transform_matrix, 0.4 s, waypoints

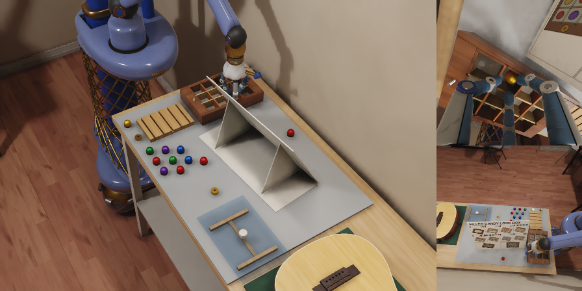R 492 219 75, 0 0 -100, -1 -100 0, 29, tips 0 -24 146, 20 11 147, -19 10 147. Base. Camera 1756 -648 1441, -57 36 -73, 53 85 0
matrix: 1.000 -0.010 0.002 0.492 -0.010 -1.000 0.002 0.219 0.002 -0.002 -1.000 0.075; gripper: 0.029; thumb: 0.000 -0.024 0.146; index: 0.020 0.011 0.147; middle: -0.019 0.010 0.147
base: 0.000 0.000 0.000

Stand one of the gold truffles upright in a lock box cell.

matrix: 1.000 -0.010 0.002 0.492 -0.010 -1.000 0.002 0.220 0.002 -0.002 -1.000 0.078; gripper: 0.032; index: 0.021 0.012 0.147; middle: -0.021 0.012 0.147
